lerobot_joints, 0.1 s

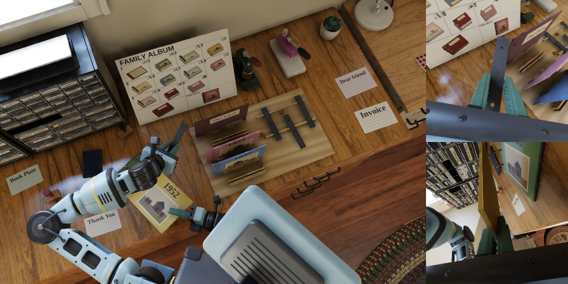R joints 75 -3 -70 108 -130 41 91, 323 274 125, -5 97 -22, -11 -23 -97, 4. L joints 140 83 -100 132 -119 58 49, 528 347 185, 74 -11 -67, -15 -99 -1, 23. Torso joints 303. Base. Camera 181 81 1435, 31 10 -95, 31 -95 0
{"right_j1.pos": 75.3, "right_j2.pos": -2.6, "right_j3.pos": -70.1, "right_j4.pos": 107.6, "right_j5.pos": -130.0, "right_j6.pos": 41.3, "right_j7.pos": 91.4, "right_grip.pos": 4, "left_j1.pos": 140.2, "left_j2.pos": 83.0, "left_j3.pos": -100.0, "left_j4.pos": 131.5, "left_j5.pos": -118.9, "left_j6.pos": 58.3, "left_j7.pos": 48.8, "left_grip.pos": 21, "t1.pos": 303.0, "forward.pos": 0.0, "left.pos": 0.0, "turn_left.pos": 0.0}

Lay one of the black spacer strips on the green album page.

{"right_j1.pos": 75.2, "right_j2.pos": -2.5, "right_j3.pos": -70.1, "right_j4.pos": 107.6, "right_j5.pos": -130.0, "right_j6.pos": 41.2, "right_j7.pos": 91.4, "right_grip.pos": 0, "left_j1.pos": 138.7, "left_j2.pos": 92.6, "left_j3.pos": -99.0, "left_j4.pos": 128.7, "left_j5.pos": -109.0, "left_j6.pos": 52.2, "left_j7.pos": 29.6, "left_grip.pos": 16, "t1.pos": 303.0, "forward.pos": 0.1, "left.pos": -0.1, "turn_left.pos": 0.0}
